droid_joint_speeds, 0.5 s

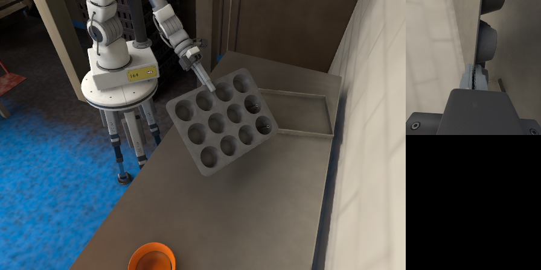R joints -41 11 3 140 41 -31 68, 422 275 1096, 77 29 -57, -54 -18 -82, 3. Torso joints 352. Camera 1075 -4 1655, -62 24 -74, 36 93 0

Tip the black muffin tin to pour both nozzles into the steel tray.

[-0.40, -0.09, 0.15, -0.20, 1.51, -0.11, -1.00, 1.00, -0.001]
